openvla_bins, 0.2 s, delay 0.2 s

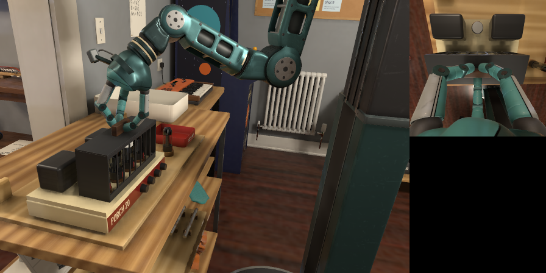R -193 -34 658, -33 85 42, 67 -10 73, 14, tips 0 -16 149, 9 5 154, -17 10 152. Base. Camera 1223, 5 -93 -37

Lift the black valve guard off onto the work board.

125 126 128 122 138 101 15 128 127 129 128 128 128 128 128 128 128 128 128
